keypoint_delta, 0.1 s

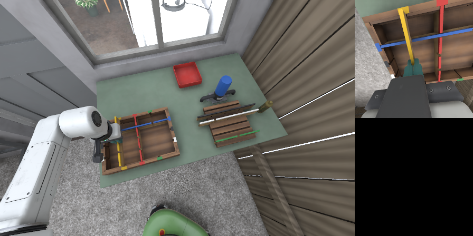R -254 557 128, 0 100 0, 97 0 26, 5. Base. Head 27 67. Camera 644, 0 92 38, 100 0 0

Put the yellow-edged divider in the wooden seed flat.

R500506500505500501495500498 B500500500 E499500
